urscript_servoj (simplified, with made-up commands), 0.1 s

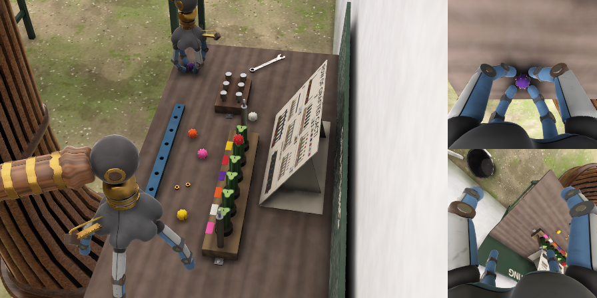R joints 86 94 -82 104 96 -97 -72, 558 -593 381, 0 0 -100, 0 100 0, 195, tips 0 -110 179, 109 0 179, 0 109 179, -109 0 179. L joints 100 76 -119 119 -117 73 -19, 407 529 20, 0 0 -100, 71 -71 0, 45, tips 0 32 179, 32 0 179, 0 -32 179, -32 0 179. Torso joints 415. Base. Camera 858 -1196 1328, -13 69 -71, 99 17 -2
right: servoj([1.4992, 1.6433, -1.4289, 1.8070, 1.6757, -1.6900, -1.2512])
right: rq_move(0)
right: set_thumb([0.000, -0.110, 0.179])
right: set_index([0.109, 0.000, 0.179])
right: set_middle([0.000, 0.109, 0.179])
right: set_ring([-0.109, 0.000, 0.179])
left: servoj([1.7479, 1.3210, -2.0748, 2.0708, -2.0481, 1.2756, -0.3282])
left: rq_move(197)
left: set_thumb([0.000, 0.032, 0.179])
left: set_index([0.032, 0.000, 0.179])
left: set_middle([0.000, -0.032, 0.179])
left: set_ring([-0.032, 0.000, 0.179])
set_torso([0.415])
set_base([0.000, 0.000, 0.0000])

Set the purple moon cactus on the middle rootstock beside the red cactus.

left: servoj([1.7491, 1.3213, -2.0748, 2.0727, -2.0496, 1.2752, -0.3271])
left: rq_move(202)
left: set_thumb([0.000, 0.029, 0.179])
left: set_index([0.028, 0.000, 0.179])
left: set_middle([0.000, -0.029, 0.179])
left: set_ring([-0.030, 0.000, 0.179])
set_base([0.000, 0.000, -0.0002])
